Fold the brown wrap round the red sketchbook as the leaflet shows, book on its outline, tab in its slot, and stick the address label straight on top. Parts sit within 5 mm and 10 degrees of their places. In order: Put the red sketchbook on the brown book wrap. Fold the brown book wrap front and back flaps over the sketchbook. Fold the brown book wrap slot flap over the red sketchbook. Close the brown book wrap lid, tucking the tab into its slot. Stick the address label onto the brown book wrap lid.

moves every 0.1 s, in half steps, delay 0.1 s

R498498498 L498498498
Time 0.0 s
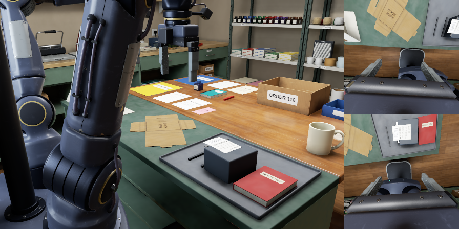C520 R505544438500600500559500419110e485491363 L463544502500600500559500419110e390492475

B501504500
B502513501
R498500500 L498500500 B504526502
B505538503
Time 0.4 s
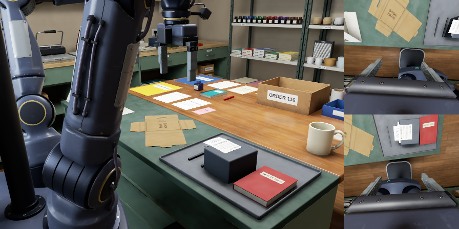C520 R503544441500600500559500419110e484491365 L461543505499600500559500419110e389492477

B507548503
B508555504
B509561504
B509563504
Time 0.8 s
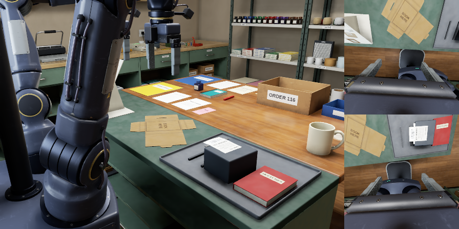C520 R492544462500600500560500420110e475491383 L450544525499600500560500420110e379492495

B509564504
B509562504
B508554504
B507546503
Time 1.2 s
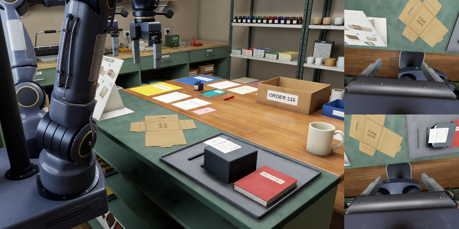C520 R479544486500600500561500421110e463491407 L436544549500600500561500421110e365492518

B505535503
B503523502
hold
hold
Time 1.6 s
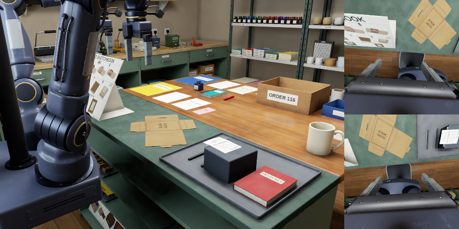C520 R472544499500600500561500421110e455491421 L428544561500600499561500421110e357492531

hold
R518506485 L501512496500504500460 B500501500
R538512470 L503526493498506502460
R565520448 L510540484499510504460
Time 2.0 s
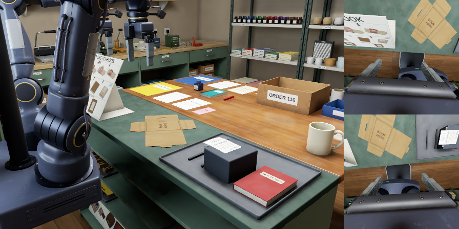C520 R475545496500600500561500421110e455491421 L429545560499600500560500420110e356492531

R581526433 L515548478499512504460
R586528428500498502500 L515552476498514502460
R587528430 L513552478498514502460
R587530430 L511554480499514504460
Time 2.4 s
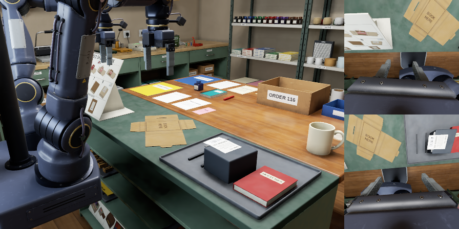C520 R492550483499600500562501422110e455491415 L432556556496600498552500415053e359492533

R585530433 L511554480499514504460
R587532430502500500500 L511554480499514504469
R585532433 L509554482498514502500
R587534430 L510556484498516502500
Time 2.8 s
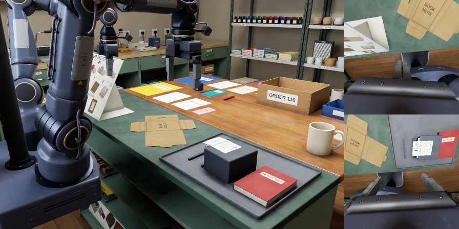C520 R511557468498600501562502422110e456492413 L435568552493600498543501410000e364492535

R585534433 L508554485499514504500
R583538433500500500500 L508554485501514504500
R585538433 L508556487501514504500
R585540433 L506558487499514504500
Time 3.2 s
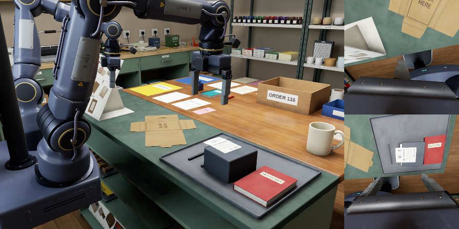C520 R530565454498600501562503422110e462494416 L437580549490599498533502406000e370493537

R583542435500498500500 L506558489498514502500
R583548435 L504558489498514502500
R580550437 L503558491499514504500
R576556440 L503556493499514504500
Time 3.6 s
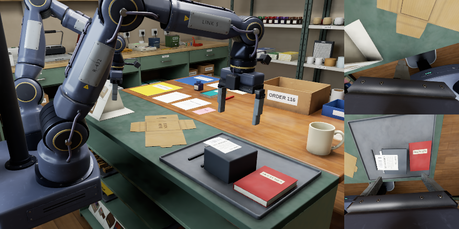C520 R548575441497600501563503422110e474500419 L438593547486599498523501403000e378495540

R572562443 L501556494498514502500
R558564453502500500500 L499552496498512502500
R543562463 L498546498498512502500
R525552480 L498532498498508502500
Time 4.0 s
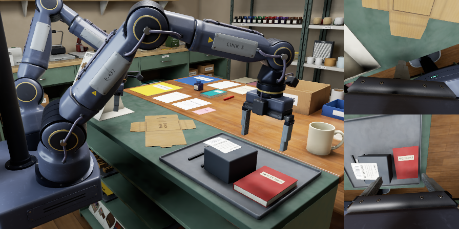C520 R562589429496600502563504422110e487510420 L439605546484599498513501401000e386497543

R509536493 L498520498500504500500
R500518498 L498510500500502500500
hold
hold
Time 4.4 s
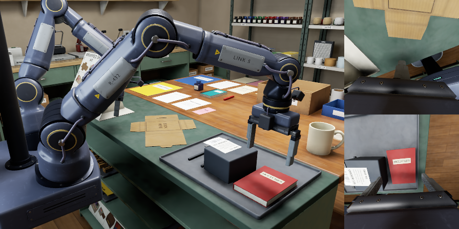C520 R565596427497600502563504422110e492514420 L439609546483598498510500401000e390499545

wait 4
R496496501 L496498501
hold
R496496501
hold
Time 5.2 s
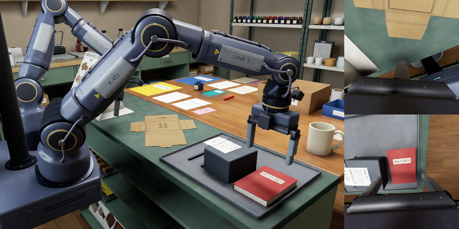C520 R565595427497600502563504422110e491514420 L439608546483598498510500401000e389499545

hold
R506504489498498498500
R517512477
R526522468495500497500
R529530463493500495500
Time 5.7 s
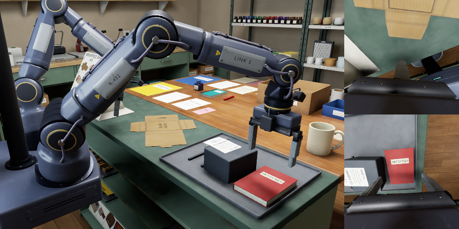C520 R566596425497600501564503423110e493515420 L439608546483598498510500401000e389499545

R529538463493500493500
R526544468493498493500
R518550475493498493500
R510550484495500495500
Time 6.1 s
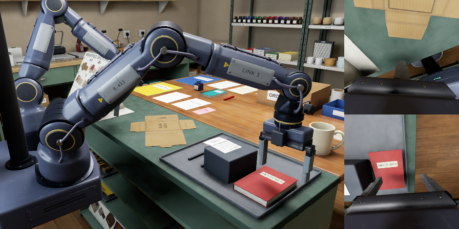C520 R573605418501600496564496423110e498521419 L439608546483598498510500401000e389499545

R503542491495500497500
R499528496
R498512500500500498500
R498506498
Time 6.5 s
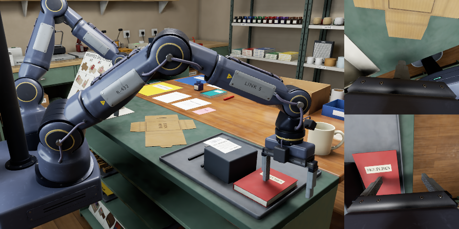C520 R575614416503600493564493424110e500525420 L439608546483598498510500401000e389499545

R501500496
R505500491
R506500489
R505500491
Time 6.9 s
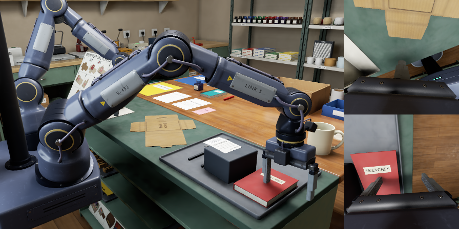C520 R575615415504600494564493423110e501526419 L439608546483598498510500401000e389499545

R503496493
R500492498
R496478503
R493462507500500500500
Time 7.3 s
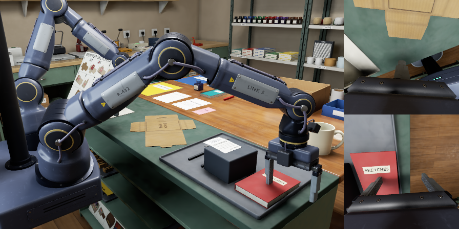C520 R576614413504600494564493424110e501526419 L439608546483598498510500401000e389499545

R486444514505500503500
R479436523507500507500
R471436535509500509500
R462444544509500509500
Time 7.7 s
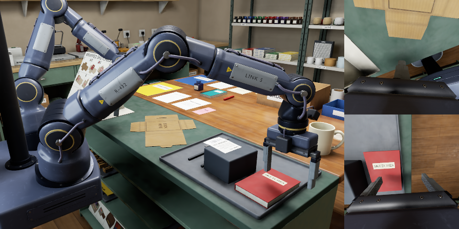C520 R574604416501600496564496423110e498522419 L439608546483598498510500401000e389499545

R464460542509500507500
R471476533507500505500
R485488518
R493494507
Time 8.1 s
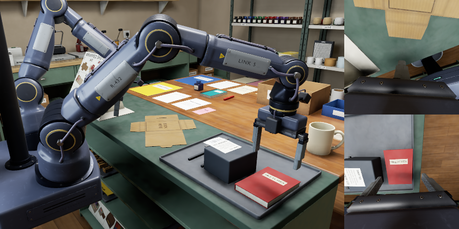C520 R567596424497600502564504423110e494516419 L439608546483598498510500401000e389499545

hold
hold
hold
R498526500502502502500
R498552500503504504500
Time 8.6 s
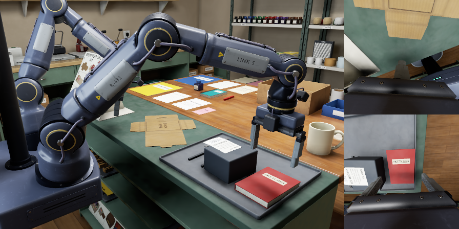C520 R567596425496600503564505423110e493516419 L439608546483598498510500401000e389499545

R498564500503506504500
R496562501505504503500
R496556499
R496550501502502502500
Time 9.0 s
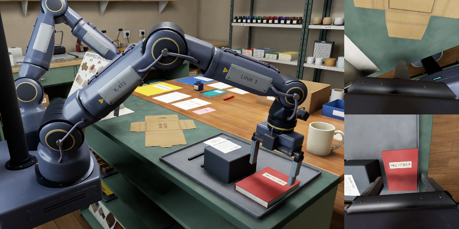C520 R567610425493600506561509421110e497521419 L439608546483598498510500401000e389499545

R496530503
R495514505
R493500505
R493498505497498496500
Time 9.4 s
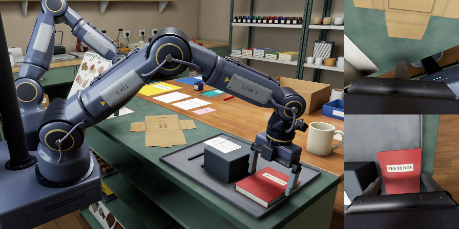C520 R566616426492599507561510421110e500524419 L439608546483598498510500401000e389499545

R496502503493498495500
R498506502491500493500
R498512502491500493500
R496512501493500493500
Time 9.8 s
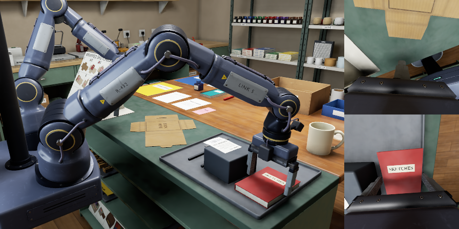C520 R566617426496600502561504421110e499522420 L439608546483598498510500401000e389499545

hold
R498500500498500498500
hold
R498498500500500500460
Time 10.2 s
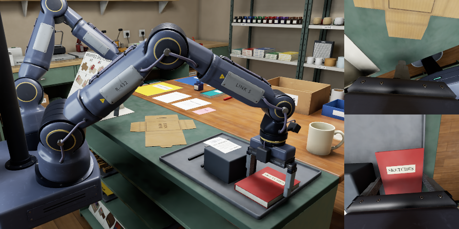C520 R566618426498600499561500421110e498522422 L439608546483598498510500401000e389499545

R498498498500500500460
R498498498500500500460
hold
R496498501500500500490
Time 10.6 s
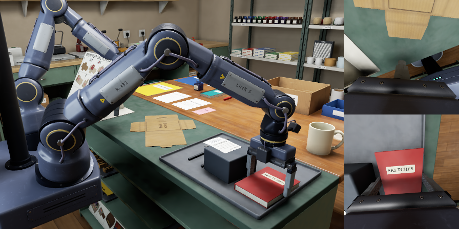C520 R566618426498600499561500421107e498522422 L439608546483598498510500401000e389499545

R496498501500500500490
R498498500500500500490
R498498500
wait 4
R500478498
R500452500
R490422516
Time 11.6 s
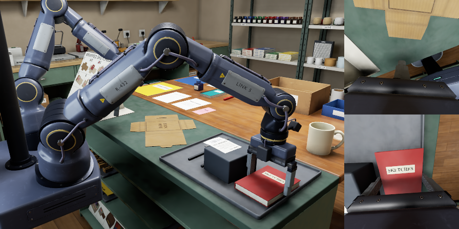C520 R566616426498600499561500421107e498521422 L439608546483598498510500401000e389499545

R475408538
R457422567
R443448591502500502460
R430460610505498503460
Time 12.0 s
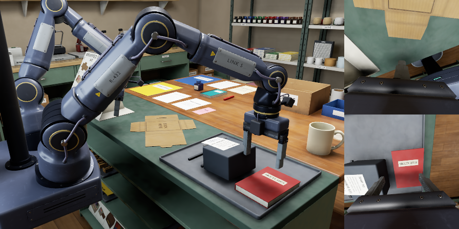C520 R561601434500600497561497421095e491513424 L439608545483598498510500401000e389499545

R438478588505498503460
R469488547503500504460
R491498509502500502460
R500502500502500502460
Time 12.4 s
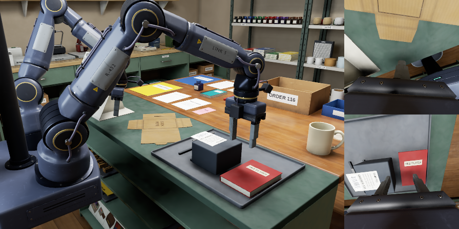C520 R552596449499600498561499421054e484506427 L439608546483598498510500401000e389499545

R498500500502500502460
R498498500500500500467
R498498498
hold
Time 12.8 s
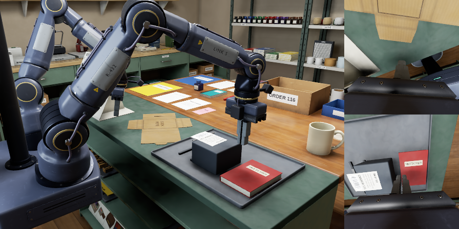C520 R552597449499600499561500421000e484507427 L439608546483598498510500401000e389499545

R499498496500500500540
R506496485502500502540
R512498472504500501540
R518500459504500501540
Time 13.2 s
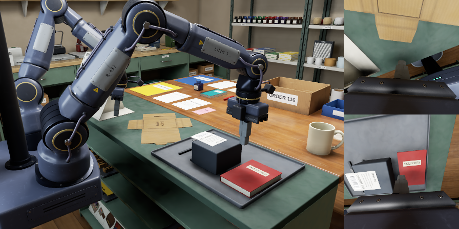C520 R553596447498600500561501421000e485507426 L439608546483598498510500401000e389499545

R519504455507498503540
R518512459507498503540
R512518470504500501540
R506518485502500502540
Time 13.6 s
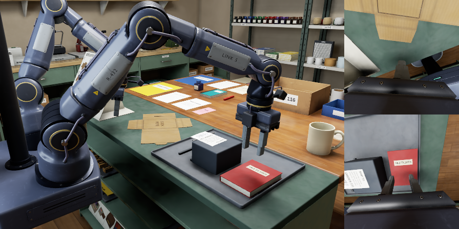C520 R557599438496600504562506422047e488510423 L439608546483598498510500401000e389499545

R501514496502500500540
R498506498502500500540
R498500498
hold
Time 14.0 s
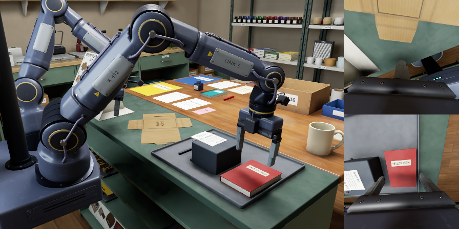C520 R558601437495600505562507422105e489512422 L439608546483598498510500401000e389499545

hold
hold
R496530501
R498560498502498502500
R498566498
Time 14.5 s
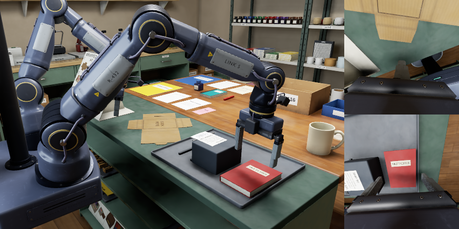C520 R558604437496600505562507422109e490512422 L439608546483598498510500401000e389499545

R498552498502500502500
R494530503
R495512505
R493502505
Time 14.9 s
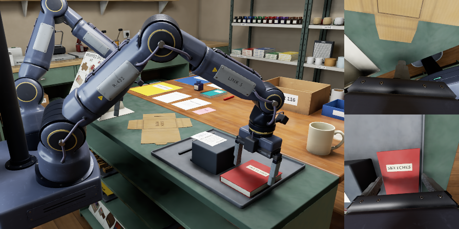C520 R558615437494600507562509422109e494517422 L439608546483598498510500401000e389499545

R493502505498500498500
R496502503495500495500
R498506502491500491500
R498510500491500491500
